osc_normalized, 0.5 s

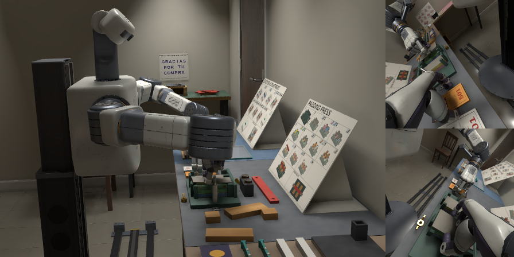R 335 -47 859, -15 1 -99, 0 100 1, 28, tips 16 18 107, 16 77 108, 6 45 65, -10 42 57, -22 42 52. L 324 193 819, 0 0 -100, -2 100 0, 58, tips 15 -10 124, 24 -83 125, 7 -84 125, -10 -40 66, -21 -39 59. Base. Camera 213 -1449 1328, 6 98 -21, 100 -7 -3

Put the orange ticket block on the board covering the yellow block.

[0.011, -0.001, -0.096, -0.004, -0.037, 0.000, 0.74, 0.000, 0.000, 0.000, 0.000, 0.000, 0.000, 0.000, 0.000, 0.000, 0.000, 0.000, 0.000, 0.000, 0.000, 0.000, -0.001, -0.003, -0.017, 0.000, 0.000, 0.000, -0.23, 0.000, 0.000, 0.000, 0.000, 0.000, 0.000, 0.000, 0.000, 0.000, 0.000, 0.000, 0.000, 0.000, 0.000, 0.000, 0.000, 0.000, 0.000]
